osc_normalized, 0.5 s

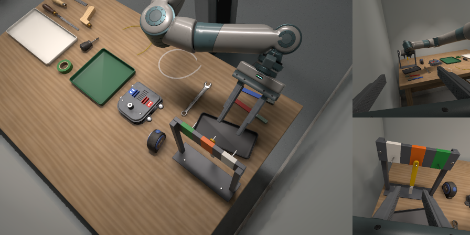R 607 -617 1020, 15 -80 -58, -98 -18 1, 54. L 517 103 1178, 5 -99 -12, -100 -6 3, 128. Camera 798 -858 1711, -40 18 -90, 62 78 -12

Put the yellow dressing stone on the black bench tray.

[0.030, -0.260, -0.098, -0.004, -0.012, 0.015, 0.16, 0.000, 0.000, 0.000, 0.000, 0.000, 0.000, -1.00]
